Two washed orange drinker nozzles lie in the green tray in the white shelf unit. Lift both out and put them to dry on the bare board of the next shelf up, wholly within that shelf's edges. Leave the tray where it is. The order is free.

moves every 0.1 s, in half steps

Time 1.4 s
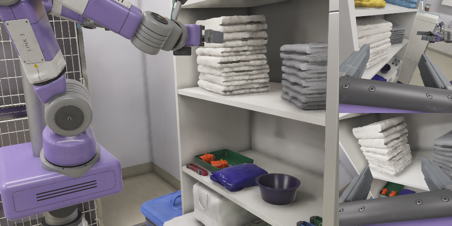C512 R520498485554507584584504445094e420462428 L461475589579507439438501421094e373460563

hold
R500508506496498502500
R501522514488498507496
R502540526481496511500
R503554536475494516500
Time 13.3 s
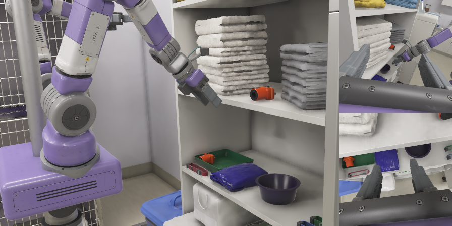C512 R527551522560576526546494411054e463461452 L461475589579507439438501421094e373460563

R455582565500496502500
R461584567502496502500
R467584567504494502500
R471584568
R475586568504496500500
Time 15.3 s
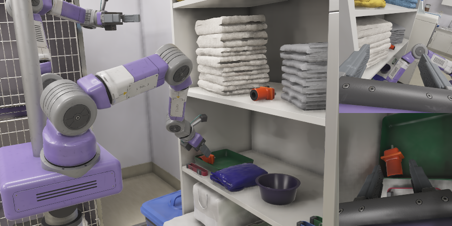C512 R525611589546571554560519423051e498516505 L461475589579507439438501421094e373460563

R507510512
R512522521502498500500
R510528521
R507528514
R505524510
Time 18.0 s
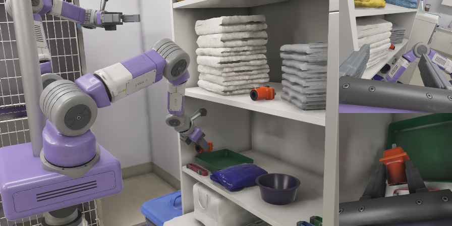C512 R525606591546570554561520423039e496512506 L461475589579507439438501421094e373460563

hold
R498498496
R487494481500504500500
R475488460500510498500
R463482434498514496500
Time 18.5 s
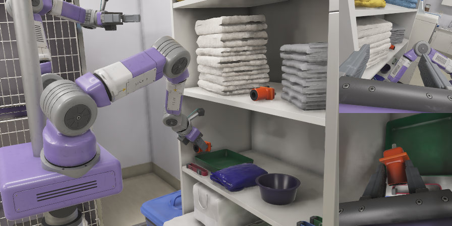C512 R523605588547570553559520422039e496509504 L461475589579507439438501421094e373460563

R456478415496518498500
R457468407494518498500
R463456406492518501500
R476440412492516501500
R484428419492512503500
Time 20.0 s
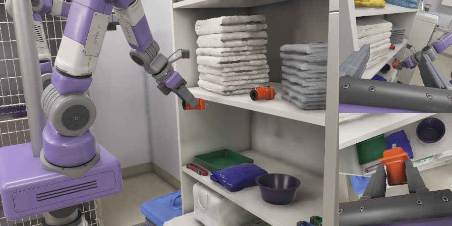C512 R514547526559576529535508407039e459460451 L461475589579507438438501421094e373460563

R562432447504500498500
R579442456506496498500
R592456473508494497500
R602468493508492497500
R601484517508490499500
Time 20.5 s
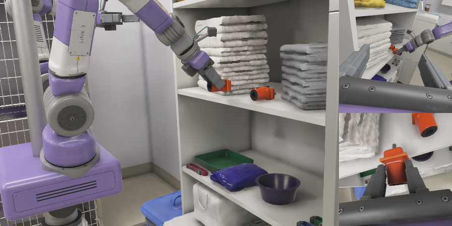C512 R532534516559573534538513408039e455460445 L461475589579507439438501421094e373460563

R597496535508490501500
R579508540508490501500
R559518536508490499500
R534528524
R513534513502496500500
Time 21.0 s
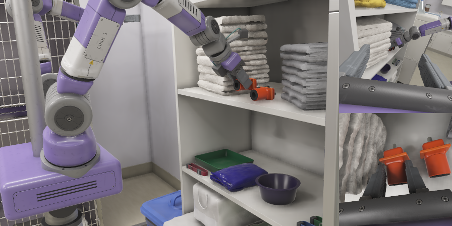C512 R554536524555571544545520413038e472466450 L461475589579507439438501421094e373460563

R502530506
R498522500500500500515
R498512500
hold
hold
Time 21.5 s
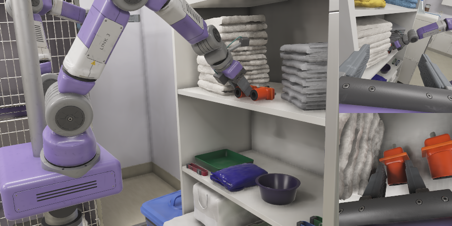C512 R555541525555570545546520413038e474467452 L461475589579507439438501421094e373460563

hold
hold
hold
hold
R489486491
R477472482
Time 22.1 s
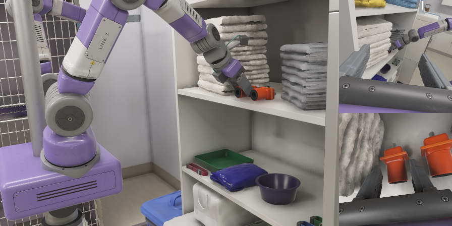C512 R554540524555570545546520413053e473466451 L461475589579507439438501421094e373460563

R462460473
R450454470
R434458473
R424464477502500500500
R422470479
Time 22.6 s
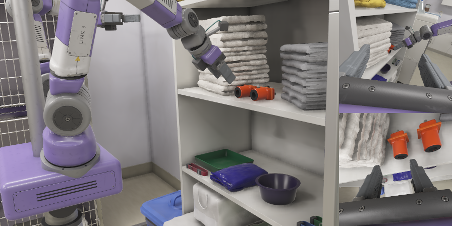C512 R537528517555570546546520413053e455460443 L461475589579507438438501421094e373460563

R430476481
R447482488500500500500
R466488494
R484496497
R496500498
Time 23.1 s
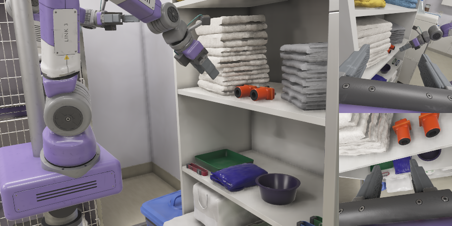C512 R526525514556569546546520413053e442458440 L461475589579507439438501421094e373460563

hold
hold
hold
hold
hold
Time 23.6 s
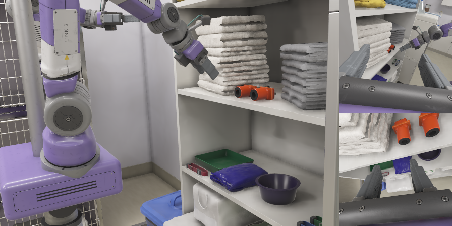C512 R526525514555570546546520413053e442458440 L461475589579507439438501421094e373460563

hold
hold
hold
hold
hold
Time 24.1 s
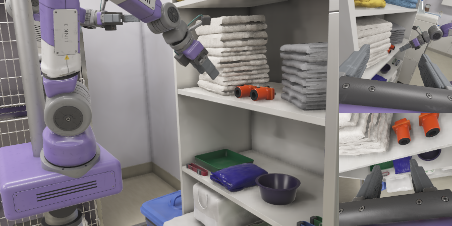C512 R526525514555570546546520413053e442458440 L461475589579507439438501421094e373460563

done
